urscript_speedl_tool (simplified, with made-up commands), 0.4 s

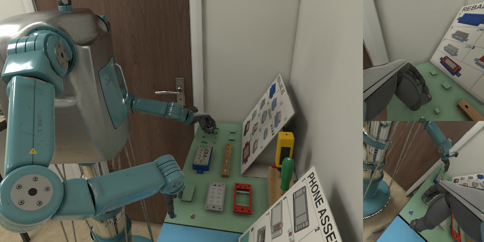R -54 574 594, 0 100 0, 15 0 99, 64, tips 15 7 124, 21 86 125, 4 86 125. L 120 591 1058, 65 71 -27, -40 1 -92, 1, tips 18 -34 106, 19 -57 108, 7 -43 65. Base. Camera 624, -3 45 89, 100 6 0

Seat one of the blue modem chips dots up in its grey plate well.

right: speedl(in_tool([0.000, 0.000, 0.000, 0.00, 0.00, 0.00]), a=5)
right: rq_move(84)
right: set_thumb([0.000, 0.000, 0.000])
right: set_index([0.000, 0.000, 0.000])
right: set_middle([0.000, 0.000, 0.000])
left: speedl(in_tool([0.001, -0.001, 0.000, 0.00, 0.00, 0.00]), a=5)
left: rq_move(255)
left: set_thumb([0.000, 0.000, 0.000])
left: set_index([0.000, 0.000, 0.000])
left: set_middle([0.000, 0.000, 0.000])
set_base([0.000, 0.000, 0.000])
